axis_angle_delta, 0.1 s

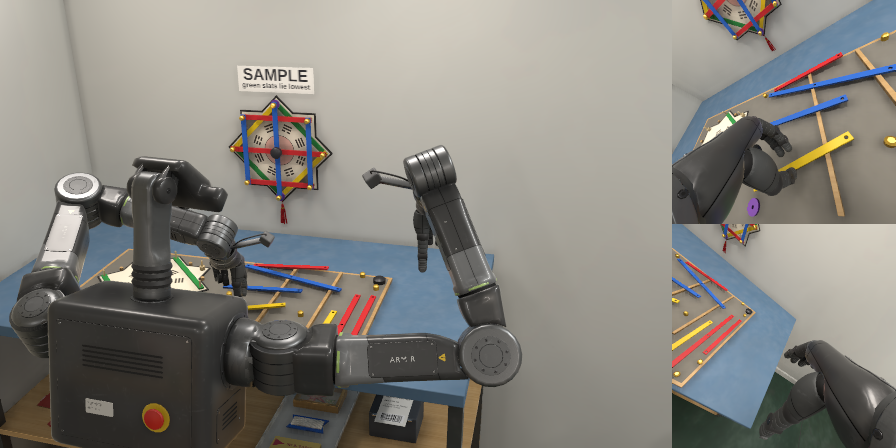R 365 -413 277, 0 0 -100, 100 0 0, 96, tips 15 -12 123, 21 106 124, 4 106 125, -13 107 122, -28 104 102. L 505 45 52, 0 -6 -100, -94 -35 3, 23, tips 15 -28 124, 24 -66 125, 6 -66 126, -10 -40 66, -22 -39 59. Base. Camera -836 -599 853, 88 27 -39, 28 -96 -3

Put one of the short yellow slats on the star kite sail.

right position: 0.0 0.0 0.0; rotation: -0.38 -0.92 -0.13 0.1
left position: 0.0 0.0 -0.2; thumb: 0.0 0.0 0.0; index: 0.0 0.1 0.0; middle: 0.0 0.0 0.0; ring: 0.0 0.0 0.0; little: 0.0 0.0 0.0
base: 0.0 0.0 0.0
